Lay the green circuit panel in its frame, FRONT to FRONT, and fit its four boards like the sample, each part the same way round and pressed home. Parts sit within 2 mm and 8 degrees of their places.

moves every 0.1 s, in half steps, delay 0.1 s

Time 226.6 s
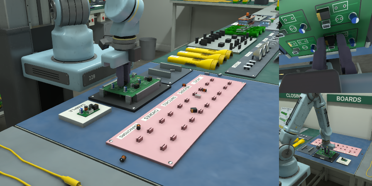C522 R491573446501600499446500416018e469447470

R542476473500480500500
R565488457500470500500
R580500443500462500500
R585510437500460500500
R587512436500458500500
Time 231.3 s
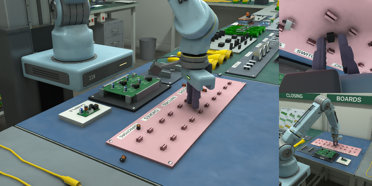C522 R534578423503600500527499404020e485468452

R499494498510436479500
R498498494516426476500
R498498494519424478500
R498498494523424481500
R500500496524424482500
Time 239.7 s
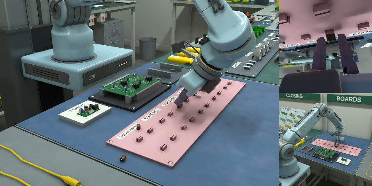C522 R527576423460588525445499416019e503481456

R499500498472500459500
R500500500475498464500
R502500499481498470500
R502500499484498475500
R501500497489500486500
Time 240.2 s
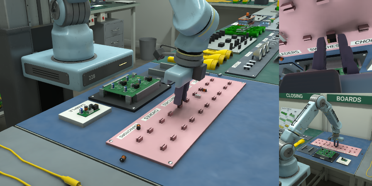C522 R528576423494600504446500416019e491466460

hold
hold
hold
R497504499
R496506498502502499500
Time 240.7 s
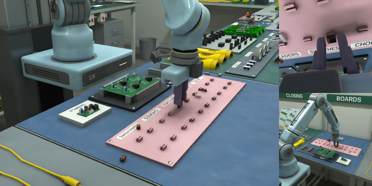C522 R528576422501600499446499416019e489464461

hold
hold
hold
R500500500500500500480
hold
hold
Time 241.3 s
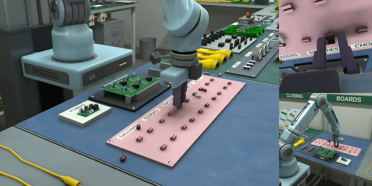C522 R527577422501600500445500417019e489464460

hold
hold
hold
hold
hold
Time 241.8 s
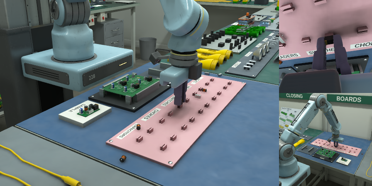C522 R527577422501600500445500417012e489464460

R500492500
R499480503
R491464513
R480454529
R463458554
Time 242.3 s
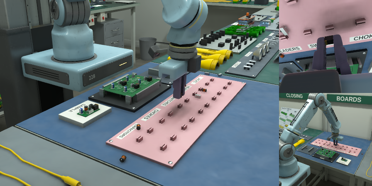C522 R526571424501600500445500417012e487461462

R449472577501498502500
R441484590
R438492589
R438496589
R440500585
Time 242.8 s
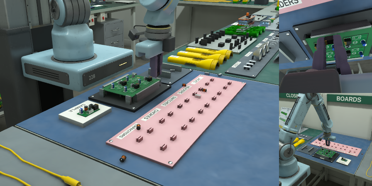C522 R511566445501600500445500416012e479448475

R450510574
R459518559
R475526535
R489532516
R499522506
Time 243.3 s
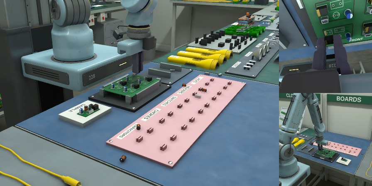C522 R500570460501600500446500416012e475443482

hold
hold
hold
hold
R499504498499500498500
R499506498498500497500
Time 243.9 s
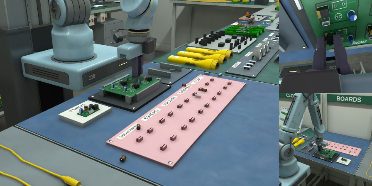C522 R500572461500600500445500416012e477445480

R500506500
R500504500
R500506500
R500506500
R500506500
